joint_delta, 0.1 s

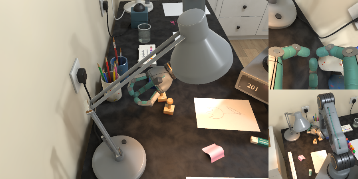R joints 45 53 137 7 -80 94, 476 -326 95, 75 -40 -53, -32 -92 24, 16, tips 0 -16 133, 14 8 133, -14 8 133. Torso joints 514. Camera 801 68 624, -47 -55 -69, -73 68 -5

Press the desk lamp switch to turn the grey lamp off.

R498484412226702414499t500500500i500500500m500500500
